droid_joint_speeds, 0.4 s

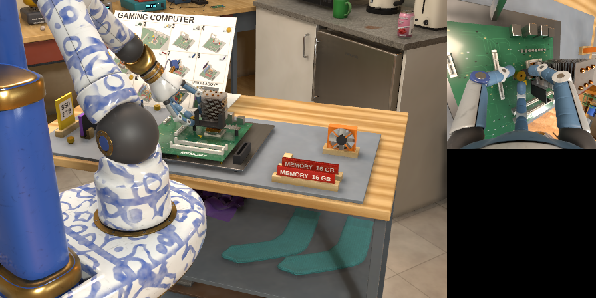R joints -89 41 -51 111 -12 35 155, 466 245 76, 50 -34 -79, -22 -94 27, 28, tips 0 -22 146, 19 11 146, -19 11 146. Torso joints 568. Base. Camera -520 -761 638, 67 61 -43, 67 -74 -2

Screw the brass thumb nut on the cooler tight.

[0.01, 0.00, 0.00, 0.03, -0.02, -0.06, -0.02, 0.83, 0.000, 0.007, 0.000, -0.005, -0.002, 0.000, 0.005, -0.002, 0.000, 0.000, 0.000, 0.000, 0.000]
